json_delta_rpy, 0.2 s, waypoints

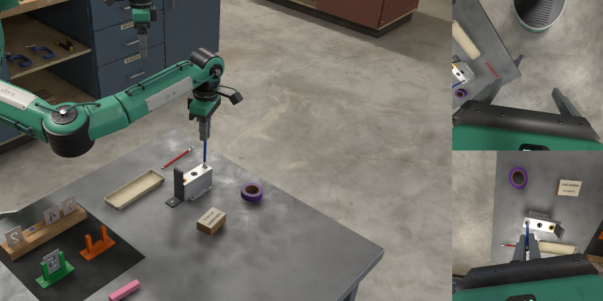R 722 -341 168, 0 -1 -100, -50 -86 1, 7. L 578 -23 296, 0 0 -100, 0 100 0, 110. Camera 535 -1533 983, 17 80 -58, 98 -18 4

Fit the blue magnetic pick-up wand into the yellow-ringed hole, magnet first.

{"right": {"position": {"x": -16.4, "y": -13.0, "z": 23.3}, "rotation": {"roll": 0.0, "pitch": 0.1, "yaw": 0.0}, "grip": 0.00}, "left": {"position": {"x": 0.1, "y": 0.1, "z": 0.0}, "rotation": {"roll": -0.1, "pitch": -0.1, "yaw": 0.0}}}
